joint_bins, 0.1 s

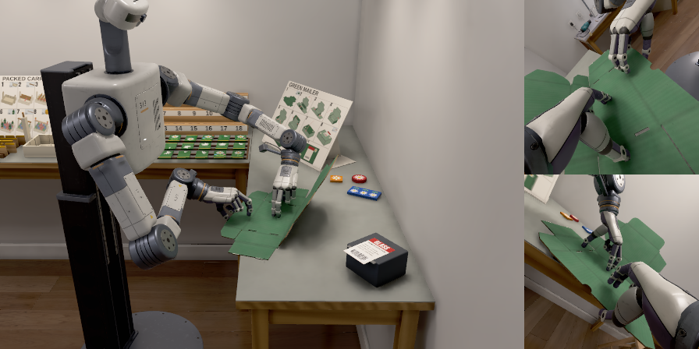R joints 30 13 -94 116 -34 -91 80, 361 91 815, 44 11 -89, 87 21 45, 51, tips 15 13 124, 24 79 125, 6 79 125, -10 40 66, -21 39 60. L joints 51 51 -68 93 101 -62 -67, 481 184 815, 1 -3 -100, 8 100 -3, 96, tips 15 11 122, 23 -105 124, 6 -107 125, -10 -40 66, -21 -39 59. Torso joints 700. Base. Camera 736 -1294 1594, -19 89 -40, 98 21 0

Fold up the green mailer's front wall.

129 128 131 131 133 127 124 133 128 128 128 128 128 128 128 128 128 128 128 128 128 128 128 128 128 128 128 128 128 128 232 128 128 128 128 128 128 128 128 128 128 128 128 128 128 128 128 128 128 128
